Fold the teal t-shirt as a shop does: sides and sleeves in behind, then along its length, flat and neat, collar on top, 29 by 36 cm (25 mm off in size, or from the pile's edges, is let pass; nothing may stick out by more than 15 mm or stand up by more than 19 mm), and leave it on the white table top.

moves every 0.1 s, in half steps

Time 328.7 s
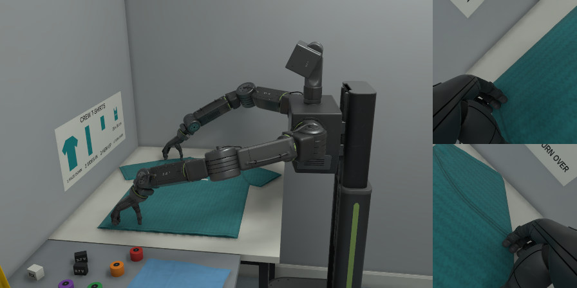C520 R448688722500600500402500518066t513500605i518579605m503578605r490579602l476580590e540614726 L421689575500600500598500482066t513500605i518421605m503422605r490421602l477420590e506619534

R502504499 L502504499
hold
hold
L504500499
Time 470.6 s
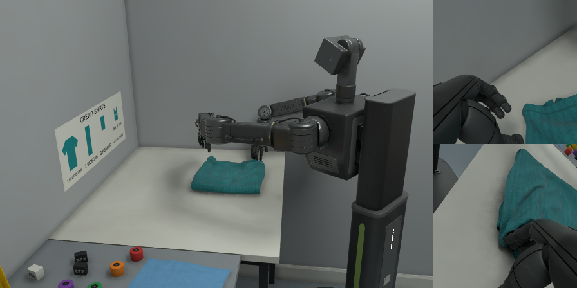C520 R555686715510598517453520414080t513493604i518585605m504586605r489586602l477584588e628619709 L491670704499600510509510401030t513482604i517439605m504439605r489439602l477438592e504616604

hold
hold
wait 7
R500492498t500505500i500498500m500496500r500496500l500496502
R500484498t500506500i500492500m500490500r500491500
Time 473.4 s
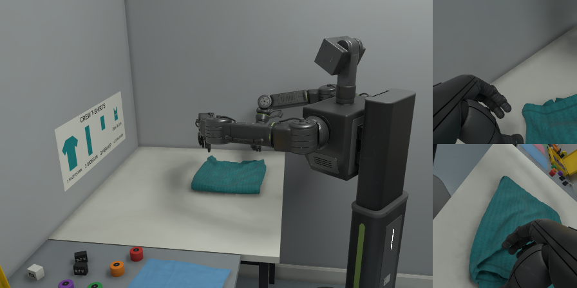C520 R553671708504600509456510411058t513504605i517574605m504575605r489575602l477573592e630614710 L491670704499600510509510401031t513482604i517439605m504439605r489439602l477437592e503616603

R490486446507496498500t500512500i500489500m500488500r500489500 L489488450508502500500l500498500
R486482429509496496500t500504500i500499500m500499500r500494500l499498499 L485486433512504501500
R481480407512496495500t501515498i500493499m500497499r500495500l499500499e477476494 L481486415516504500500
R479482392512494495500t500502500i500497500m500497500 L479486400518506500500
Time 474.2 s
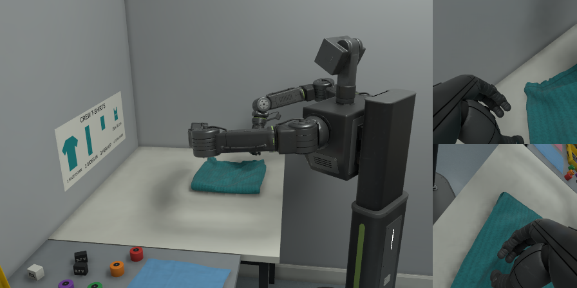C520 R547667679509597522462523411017t514528602i517556604m504559604r489563603l477565592e621606707 L485667679499596526503526404034t513484604i517437605m503437605r489437602l477435592e493617572

R478494377514494493500 L478496394519506498500
R480500378514494493500 L478500396519506498500
R480504378516494494500 L479504398516506500500
R480510378516494494500 L479508400516506500500
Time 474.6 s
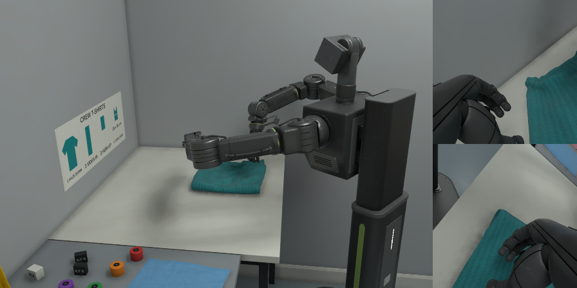C520 R544666660512595530466533412033t512516604i518562606m504562606r489563603l477565592e609601701 L482666662500593536500536407034t513484604i517437605m503437605r489437602l477435592e493619553

R480514378518494494500 L480514403515506499500
R480520380518494494500 L480518405515506499500
R480526380518494494500 L481524407515506499500
R479530382515494495500e413524417 L483526409515506499500
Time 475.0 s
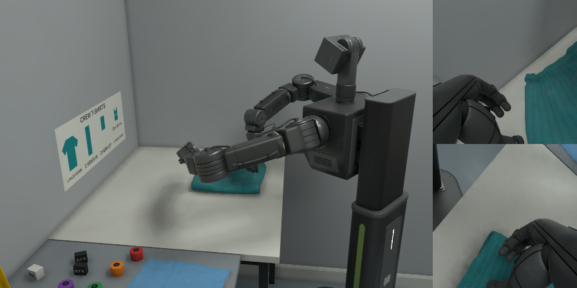C520 R541669641514590540470543415033t512516604i518562606m504562606r489563603l477565592e594599690 L479669647501590544497544410034t513484604i517437605m503437605r489437602l477435592e498623538

R481530391515496495500e426548424 L483528418515506499500
R484528404513496497500e436568431 L484526428513504499500
R488524423511496497500e452564443 L489520444510504500500
R491518442e466558455 L494516457508502500500e511504478
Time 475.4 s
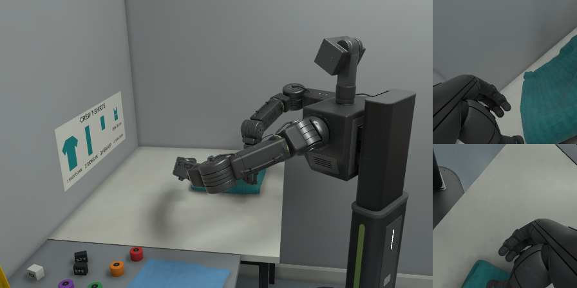C520 R538674625516586548474550418033t512516604i518562606m504562606r489563603l477565592e583607678 L476674635503587550496550414034t513484604i517437605m503437605r489437602l477435592e502626529

R496512464504498499500e480540471 L498510475e510508484
L499504485
hold
hold
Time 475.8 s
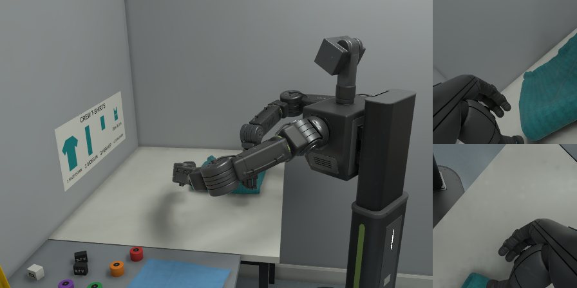C520 R537676621516585550475552419033t512516604i518562606m504562606r489563603l477565592e581612675 L476675632503585552495552415034t513484604i517437605m503437605r489437602l477435592e503627527

hold
L502498500
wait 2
L503498503
R504500501
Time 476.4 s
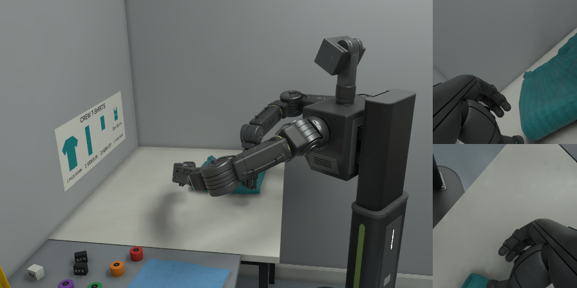C520 R537676621516585550475552419033t512516604i518562606m504562606r489563603l477565592e581612675 L475675632503585552495552415034t513484604i517437605m503437605r489437602l477435592e503627527

hold
hold
R504498501
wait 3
R501502502t501501500i500498499m500499499r500497500l500496500 L503500503t500499500i500501500m500501500r500503500l500503500
R503506505t501510499i500494499m500497499 L505506505t500491499i500504500m500502500
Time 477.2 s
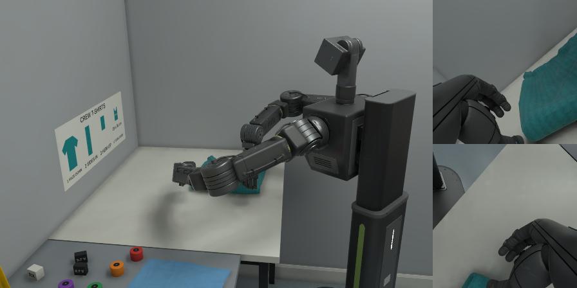C520 R537676621516585550475552419033t512516604i518562605m504562605r489562603l476564592e581612675 L476675632503585552495552415034t513484604i517437605m503437605r489438602l477436592e503627527

R504512509t500502500i500497500m500497500l500498500 L506512510t500498500i500501500r500502500
R505516514t500507499i500497500m500498500l500499500 L505518514t500494499i500502500r500501500e502526511
R504520517t501517495i500491498m500494499 L506522516t501484496i500509499m500505499e503534513
R504526519t500498501i500501500m500499500e508528510 L508528518t500499500i500501500m500501500e504540517
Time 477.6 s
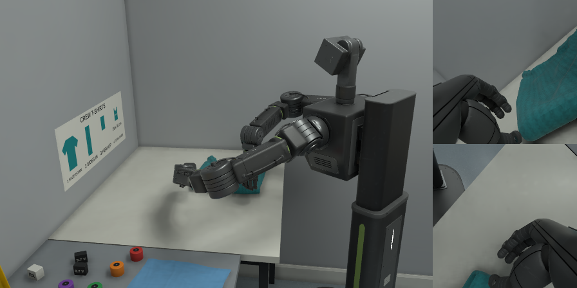C520 R538678623516585550475552419019t513525603i517556605m504558605r489560603l476561592e581614676 L476678634504585552495552415023t513476603i517441605m504440605r489440602l477438592e503630529

R505528522e510536511 L508530518t501490498i500506499m500504499e504542519
R506530520m500503501e512540511 L507534520t499510503i500496501m500499501e506542520
R506532520 L507534520t499508502
R506532520 L507532520
